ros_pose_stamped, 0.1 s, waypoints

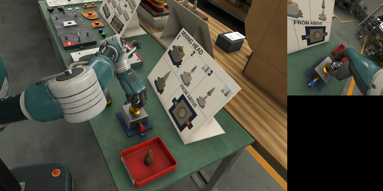R 553 -8 123, 0 0 -100, 57 -82 0, 24, tips 15 27 124, 23 66 125, 6 67 125, -10 43 56, -22 42 51. Camera 421 -574 723, 20 69 -70, 98 -21 7
pose: {position: {x: 0.5529, y: -0.0083, z: 0.1235}, orientation: {x: 0.955, y: 0.297, z: -0.001, w: 0.001}}
gripper: {position: 0.0245}
thumb: {thumb_x: 0.0152, thumb_y: 0.0272, thumb_z: 0.1241}
index: {index_x: 0.0235, index_y: 0.0661, index_z: 0.1247}
middle: {middle_x: 0.0064, middle_y: 0.0673, middle_z: 0.1252}
ring: {ring_x: -0.0097, ring_y: 0.0433, ring_z: 0.0557}
little: {little_x: -0.0220, little_y: 0.0420, little_z: 0.0508}

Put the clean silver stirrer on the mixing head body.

pose: {position: {x: 0.5533, y: -0.0086, z: 0.1212}, orientation: {x: 0.955, y: 0.298, z: 0.000, w: 0.001}}
gripper: {position: 0.0102}
thumb: {thumb_x: 0.0165, thumb_y: 0.0471, thumb_z: 0.1181}
index: {index_x: 0.0223, index_y: 0.0579, index_z: 0.1226}
middle: {middle_x: 0.0061, middle_y: 0.0573, middle_z: 0.1213}
ring: {ring_x: -0.0098, ring_y: 0.0429, ring_z: 0.0557}
little: {little_x: -0.0214, little_y: 0.0412, little_z: 0.0513}
